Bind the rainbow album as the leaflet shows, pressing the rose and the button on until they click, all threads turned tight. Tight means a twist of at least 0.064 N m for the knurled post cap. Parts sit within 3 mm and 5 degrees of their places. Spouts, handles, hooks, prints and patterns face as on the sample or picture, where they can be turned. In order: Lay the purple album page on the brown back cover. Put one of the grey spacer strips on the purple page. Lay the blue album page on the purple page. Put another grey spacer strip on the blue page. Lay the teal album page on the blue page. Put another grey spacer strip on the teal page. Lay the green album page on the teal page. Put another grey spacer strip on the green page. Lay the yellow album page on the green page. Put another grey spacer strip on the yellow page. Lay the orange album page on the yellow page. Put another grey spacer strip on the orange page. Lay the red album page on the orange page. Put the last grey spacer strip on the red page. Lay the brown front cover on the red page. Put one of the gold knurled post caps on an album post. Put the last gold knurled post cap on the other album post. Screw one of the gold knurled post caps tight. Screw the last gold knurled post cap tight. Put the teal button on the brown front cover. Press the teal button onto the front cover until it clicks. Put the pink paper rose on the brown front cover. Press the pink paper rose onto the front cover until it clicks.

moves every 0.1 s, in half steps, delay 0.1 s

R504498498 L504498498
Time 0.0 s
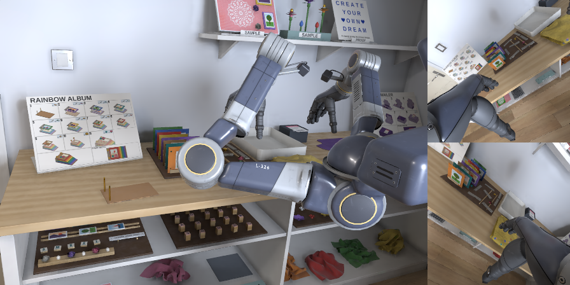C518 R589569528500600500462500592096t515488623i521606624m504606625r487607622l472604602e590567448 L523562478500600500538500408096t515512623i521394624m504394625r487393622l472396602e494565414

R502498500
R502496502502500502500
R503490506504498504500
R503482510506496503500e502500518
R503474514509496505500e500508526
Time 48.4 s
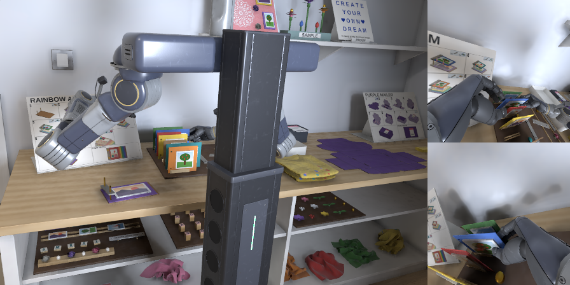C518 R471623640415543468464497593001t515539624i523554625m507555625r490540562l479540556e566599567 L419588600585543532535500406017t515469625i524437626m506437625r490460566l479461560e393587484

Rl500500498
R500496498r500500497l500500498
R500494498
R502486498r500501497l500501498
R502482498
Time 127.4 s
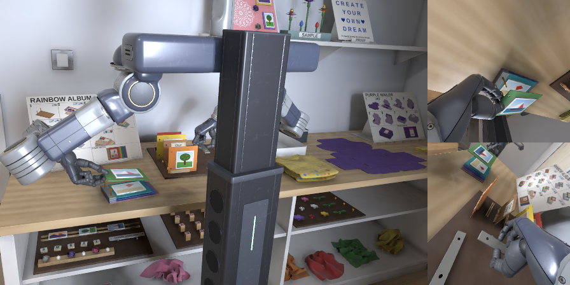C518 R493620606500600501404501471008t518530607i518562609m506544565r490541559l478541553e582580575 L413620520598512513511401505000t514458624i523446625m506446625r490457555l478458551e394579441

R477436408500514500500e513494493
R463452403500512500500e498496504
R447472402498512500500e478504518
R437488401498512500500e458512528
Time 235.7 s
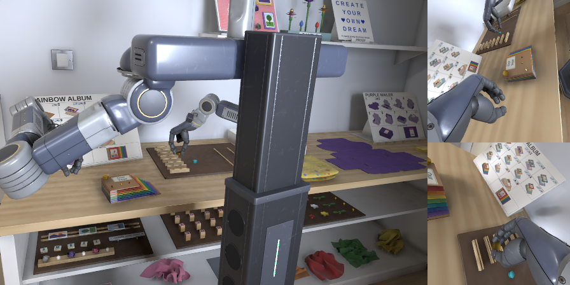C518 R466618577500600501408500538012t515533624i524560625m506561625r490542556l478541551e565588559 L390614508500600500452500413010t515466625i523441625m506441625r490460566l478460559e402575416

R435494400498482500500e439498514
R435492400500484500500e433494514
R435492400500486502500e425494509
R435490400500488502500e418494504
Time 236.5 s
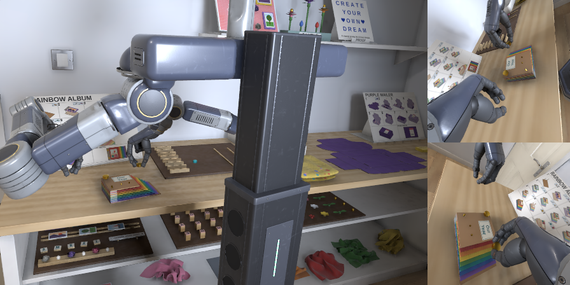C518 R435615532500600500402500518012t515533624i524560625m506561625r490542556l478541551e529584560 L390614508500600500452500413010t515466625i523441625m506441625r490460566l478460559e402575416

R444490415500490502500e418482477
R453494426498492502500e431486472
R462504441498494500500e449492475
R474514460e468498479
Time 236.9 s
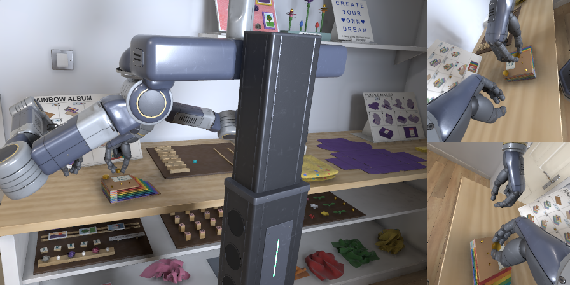C518 R423614516500600500401500512012t515533624i524560625m506561625r490542556l478541551e514581555 L390614508500600500452500413010t515466625i523441625m506441625r490460566l478460559e402575416

R488522479500498502500
R499522492
hold
R502500500
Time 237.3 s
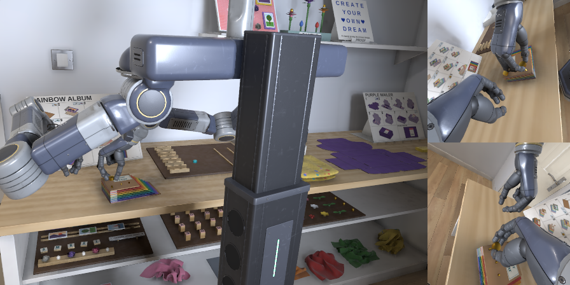C518 R421618513500600500401500511012t515533624i524560625m506561625r490542556l478541551e513583553 L390614508500600500452500413010t515466625i523441625m506441625r490460566l478460559e402575416

hold
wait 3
R504498502
hold
R504500500
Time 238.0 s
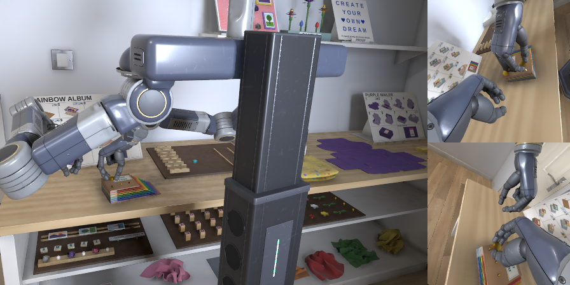C518 R421618513499600500401499511012t515533624i524560625m506561625r490542556l478541551e513583553 L390614508500600500452500413010t515466625i523441625m506441625r490460566l478460559e402575416

hold
Rt502512497m500494498r500501500l500501500
R504500500
R502512498
R502522498502500498500
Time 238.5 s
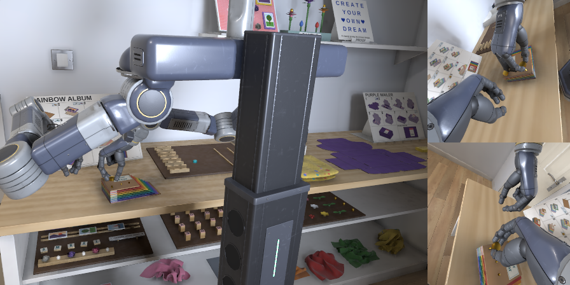C518 R422619513499600500401499511012t515533625i524560625m507561625r490543556l478542551e513583553 L390614508500600500452500413010t515466625i523441625m506441625r490460566l478460559e402575416

R502518498
R502510498500500500500
R504506500
R504506502
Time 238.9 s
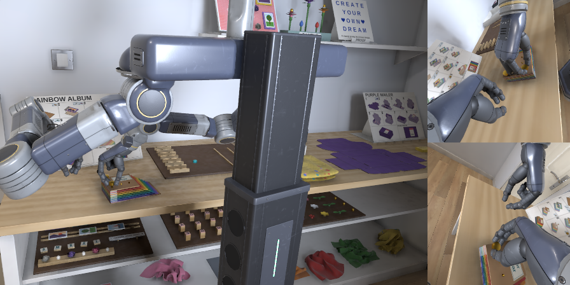C518 R421623513501600500401501511012t515533625i524560625m507561625r490543556l478542551e513584552 L390614508500600500452500413010t515466625i523441625m506441625r490460566l478460559e402575416

R502506500
hold
R502502498
hold
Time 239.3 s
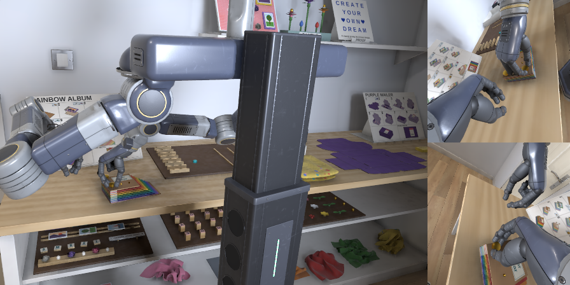C518 R421624513500600500401500511012t515533625i524560625m507561625r490543556l478542551e514585552 L390614508500600500452500413010t515466625i523441625m506441625r490460566l478460559e402575416

hold
hold
R504496500t500506498i499497499m500497499 L507490493500486500500t500507500i500492500m500492500
Rt500499500i500499500m500499500 L513482485500470500500t500510500i500490500m500490500
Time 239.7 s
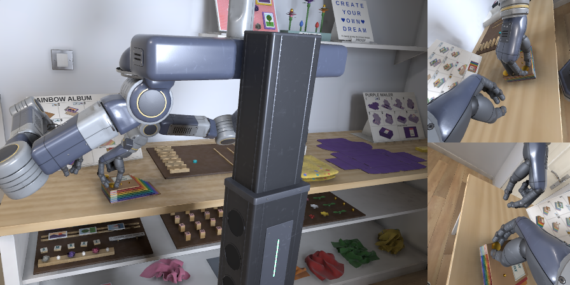C518 R421624513500600500401500511013t515533625i524560625m507561625r490543556l478542551e514585552 L391613508500600500455500411013t515467625i523439625m506439625r490460566l478460559e402575415

Rt500498500i500501500m500501500 L516476478500456500500i500491500e524498458
R504494500t500498500i500503500m500503500 L518472476500446500500e530496453
R502478500t500497500i500504500m500504500 L516472476500436500500e532498457
R502462500t500493500i500508500m500508500r500499502l500499501 L514474483500428500500
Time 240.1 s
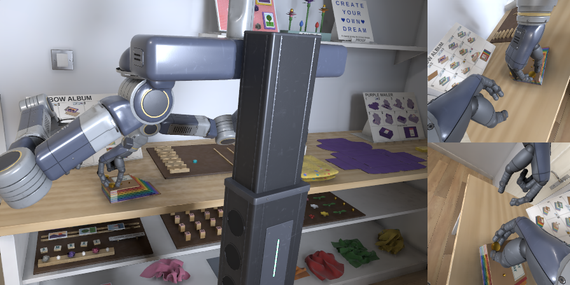C518 R421622513500600500401500511019t515529625i524563625m507564626r490543556l478542551e513584552 L393608503500600500494500400030t515476625i524430625m506431625r490460566l478460559e409575405

R504462500498500502500i500507500r500500504l501498505 L511482493500426500500
R506470503497502506500r500499505l501499503e505492510 L507490505500426498500
R511484509491506513500r500499503l501499505 L514504517498428498500
R515498515484508520500r500497504l501499504 L531518527498432500500
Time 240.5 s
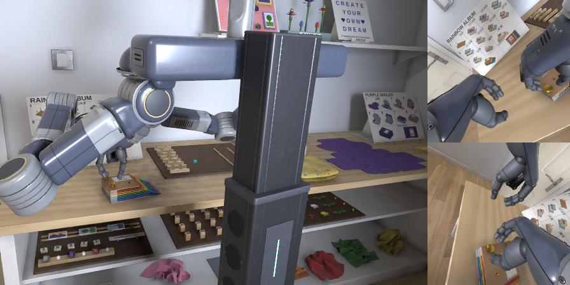C518 R422616514495600497401496513031t515524625i524570625m507570626r490542561l478540555e516584554 L396606504501600499548499412030t515476625i523430625m506431625r490460566l478460559e410578406

R526504524475510530500 L557526533500432500500
R533504535470514541500r500499503l500500502 L581528531500432500500
R538500545468516543500r500500502l500500501e637574459 L585526526500440502500
R539494551468514543500e628558448 L578524521500452502500
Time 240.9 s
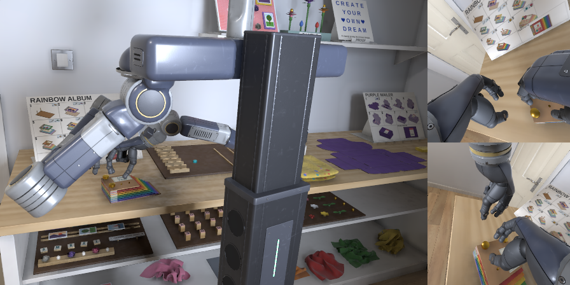C518 R428616521467592478407473526032t515523625i524570625m507571626r490540564l478539559e541599549 L411612510501600500584500446030t515476625i523430625m506431626r490460566l478460559e408590427

R535490549471512537500r500500502e602538454 L563522512498464500500
R528488544476512528500e575518469 L547520508498474500500
R519494532486508519500 L527524506500486500500
R514504521493504511500 L512528503500494500500
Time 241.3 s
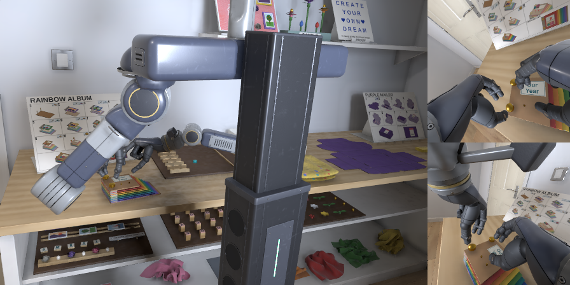C518 R433614529445576467418458539032t515523625i524570625m507571626r490540566l478539559e559604541 L421617513500600500593500464030t515476625i523430625m506431625r490460566l478460559e412597440

R507518509496502504500 L504518500
R502526504 L502506498
R502518500
R502506498500500500500
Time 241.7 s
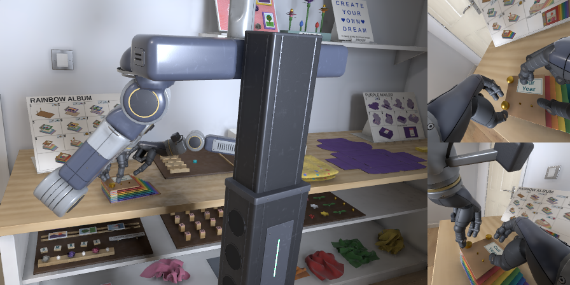C518 R433618531443575466419457541032t515523625i524570625m507571626r490540566l478539559e561604541 L422620513500600500594500465030t515476625i523430625m506431625r490460566l478460559e413597439

R502500500
hold
R502502500
R502516498 L500510498
R504528498 L500520498
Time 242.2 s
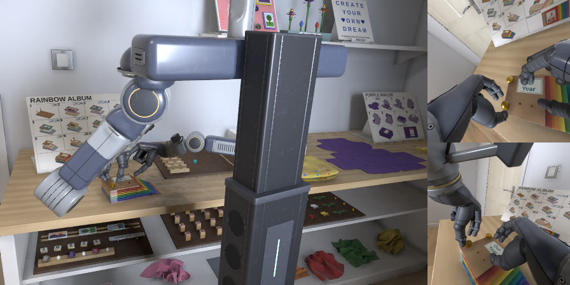C518 R434619531443575466419457541032t515523625i524570625m507571626r490540566l478539559e561604540 L422620513500600500594500465030t515476625i523430625m506431625r490460566l478460559e413597438

R504528500498500502500 L502522498
R502520500 L502518500
R502512498 L502510500
Rt497497500
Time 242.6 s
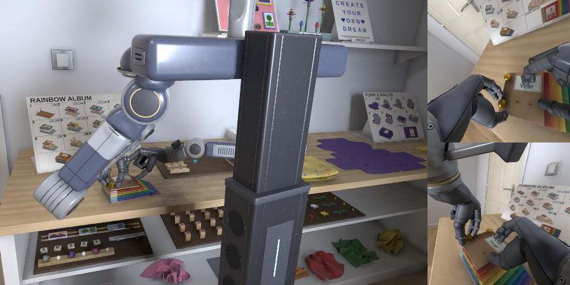C518 R434623531442574465420457541029t518526624i524570625m507571626r490540566l478539559e562604541 L422624513500600500594500465030t515476625i523430625m506431625r490460566l478460559e414598437

hold
Rt496494500
Rt495494500
Rt495493501
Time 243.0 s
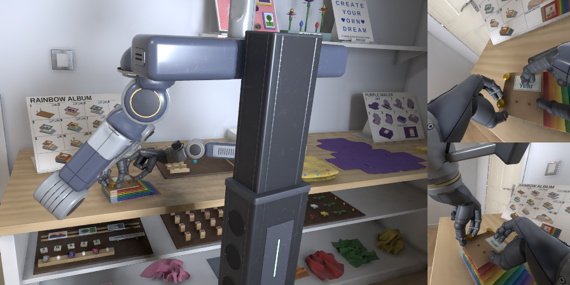C518 R434624531442574465420457541028t517527623i524570625m507571626r490540566l478539559e562604541 L422625513500600500594500465030t515476625i523430625m506431625r490460566l478460559e414598437

Rt494492501 Le508506499
R502506500 Le532524495
Rt494491501 Le554538493
Le564540492
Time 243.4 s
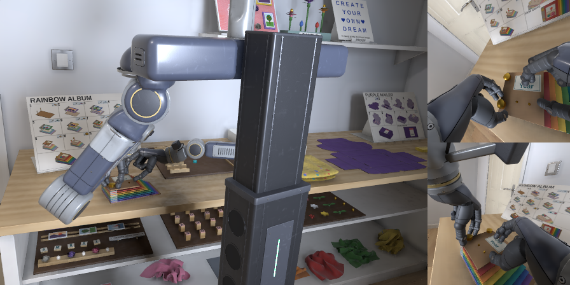C518 R434624531442573465420457541028t517527624i524570625m507571626r490540566l478539559e562604541 L421624513500600500594500465030t515476625i523430625m506431625r490460566l478460559e417600436

Rt493490501 Le564536496
Le566532498
Rt492489501 Le566530500
Rt492488501 Le550520501
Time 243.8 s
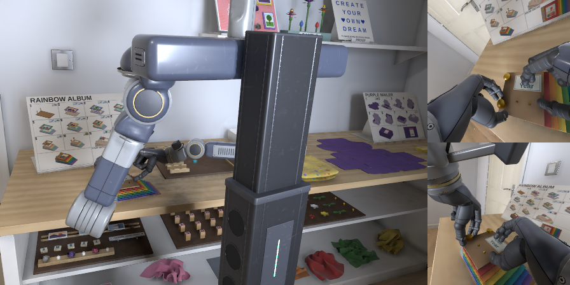C518 R434623531442573465420457542029t517526624i524570625m507571626r490540566l478539559e562604541 L422624513501600500594499465030t515476625i523430625m506431625r490460566l478460559e435610435

hold
Rt492487501
Rt491487501
R502508500
Rt491486501
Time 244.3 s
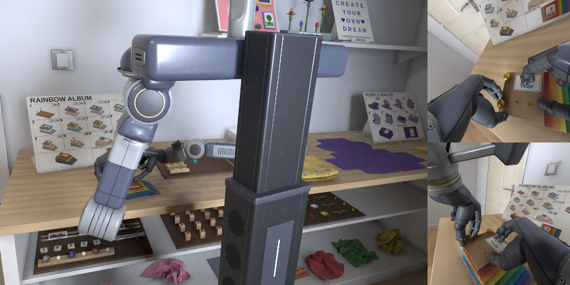C518 R434623531442573465420456542030t516525624i524570625m507571626r490540566l478539559e562604541 L421624513500600500594500465030t515476625i523430625m506431625r490460566l478460559e437611435

Lt500492500i500505500m500505500
Rt491486501 L502500500500504502500
L502500500500506502500i500505500m500506500
Rt490486501 L500500498500506500500t500496500i500506500m500505500
Rt490485500 L500500500500512500500t501489497i500505499m500505498r500500499
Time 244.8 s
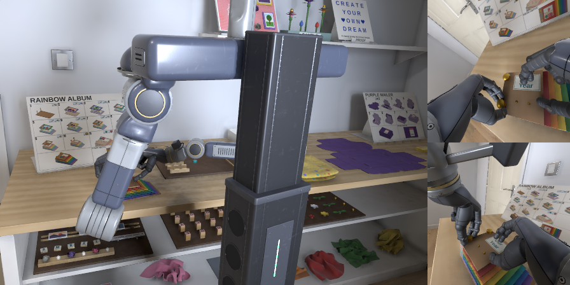C518 R434623531442573465420456542030t516525624i524570625m507571626r490540566l478539559e562604541 L422625513500600500593500462018t515469625i524436626m506436626r490460566l478460559e436610434

L500500500500522500500t502478492i499509497m499508496r500500497l501500498
L498500500500536500500t502476490i498508496m499509495
Rt490485500 L498498500500556500500t501486495i499504498m500505497r500500497l501499497
L498498498502570500500t500485494i499504498m500505497r500500497
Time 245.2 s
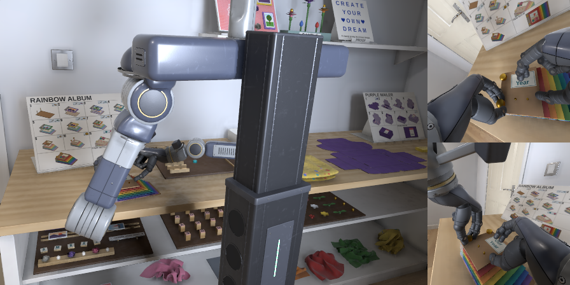C518 R434623531442573465420456542032t515523624i524570625m507571626r490540566l478539559e562604541 L422625513500600499582500442012t516466624i523439624m506439624r490460563l479460557e428604425

Rt491486500 L498498498502574500500t501477491i499509497m500509496l500500498
L500498498500574500500t501474489i499511496m500512495r500500497l500500498
L500498500500574500500t501474489i498513496m500513495l500500498
L500498500500570500500m499514494r500499497l500499498
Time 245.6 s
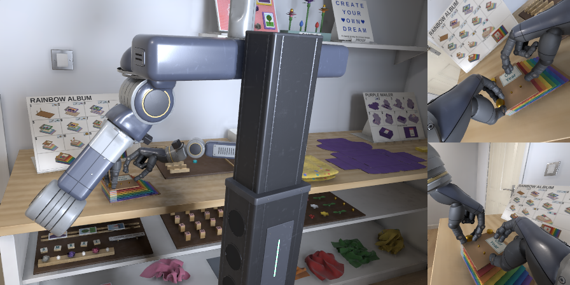C518 R434623531442573465420457542032t515523624i524570625m507571626r490540566l478539559e562604541 L422625513499600499545500411012t516465623i524438624m506438624r490460561l479460555e418593415

L500498500502566500500t501474489l500499498
L500498500502562498500m499513494r500499498l500499498e453430492
L500498500500560498500t500476490i499511496m500511495l500499498
L500498500500560500500t500478491i499510496r499499499
